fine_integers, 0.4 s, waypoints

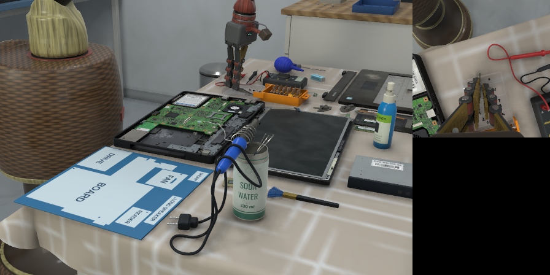R 532 -12 31, -10 9 -99, 65 76 0, 5. Base. Camera 416 -1443 457, 2 92 -39, 100 -2 1
53249,-1188,3089,-10517,-28235,-739,501,0,0,0

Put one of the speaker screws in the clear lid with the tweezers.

53028,-1139,4472,-10574,-28205,-733,743,1,-10,1
